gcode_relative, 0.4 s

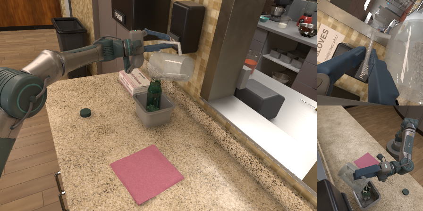R 768 339 379, 95 -28 12, 6 -22 -97, 13. Camera 304 -372 668, 44 69 -57, 87 -48 9

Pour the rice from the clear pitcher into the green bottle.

G91 G1 X1.2 Y0.0 Z-0.3 A-0.8 B1.5 C-0.4 S0.0
